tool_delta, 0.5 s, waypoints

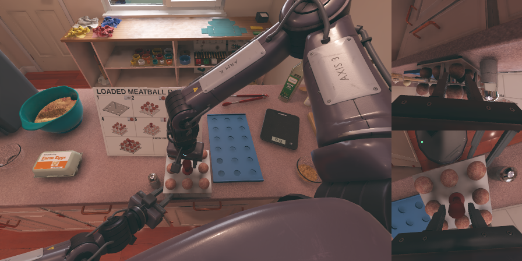R -31 574 284, 0 100 0, -99 0 16, 46. L -109 639 197, 47 58 67, -82 0 57, 34. Base. Head -23 53. Camera 692, 0 80 60, 100 0 0

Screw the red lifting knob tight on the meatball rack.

R500501500500500512454
